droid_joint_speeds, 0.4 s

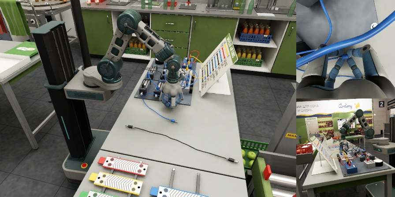R joints 32 -29 19 119 0 42 74, 539 -103 865, 0 0 -100, 23 -97 -1, 22, tips 0 -22 154, 19 0 154, 0 19 153, -18 0 153. Torso joints 567. Base. Camera 572 -1043 1584, -14 80 -59, 99 17 -1

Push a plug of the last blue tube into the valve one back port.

[0.00, 0.00, 0.00, 0.00, 0.00, 0.00, 0.00, 0.97, 0.000, 0.016, -0.006, -0.020, 0.000, -0.011, 0.000, -0.020, -0.011, 0.020, 0.000, -0.009, 0.000, 0.000, 0.000, 0.000]
